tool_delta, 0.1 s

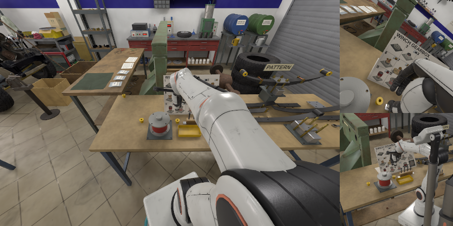R 48 468 552, 0 100 5, 14 -5 99, 22, tips 21 44 177, 34 87 178, 9 88 178, -14 57 93, -30 56 84. Base. Camera 650, 0 69 73, 100 0 0

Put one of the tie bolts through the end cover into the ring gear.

R476510506498501487496t500504499i500499500m500500500r499500500l500500501
